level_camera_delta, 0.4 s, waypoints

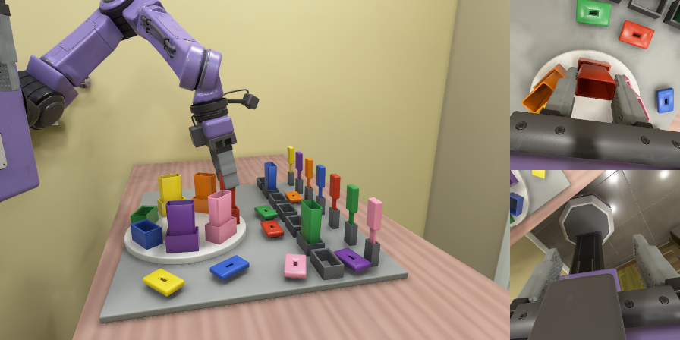R -272 -3 297, 0 100 0, -14 0 -99, 94. L -57 186 611, 19 98 7, 34 0 -94, 45. Base. Camera 1174, 0 27 96, 100 1 0

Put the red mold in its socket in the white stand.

R500500500 L500519500500500500494 B500500500
